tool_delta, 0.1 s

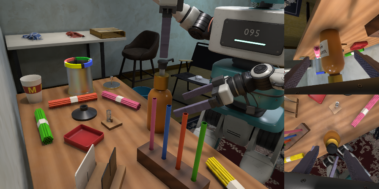R 76 163 672, 0 100 0, 9 0 100, 72. L 153 340 641, -79 53 31, -37 -1 -93, 128. Base. Camera 463, 1 43 90, 100 -3 0

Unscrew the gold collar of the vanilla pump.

R500501527499500495500 L499499535501499499500 B500500500
